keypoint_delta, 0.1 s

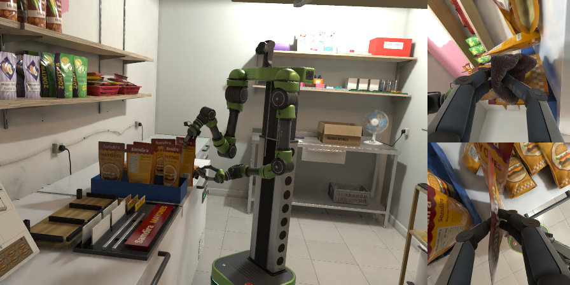R -142 375 2005, -36 91 22, 52 0 86, 0, tips 0 -7 147, 12 4 147, -12 6 148. L -36 537 2070, -96 -28 -1, -24 85 -46, 0, tips 0 11 145, 12 -8 148, -12 -6 147. Base. Camera 1477, 1 17 99, 100 -6 0

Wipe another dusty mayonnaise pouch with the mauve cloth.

R495497491507499518514500514t500525486i500483491m500481491 L494505511505485500503494498t500479489i500521489m500519491
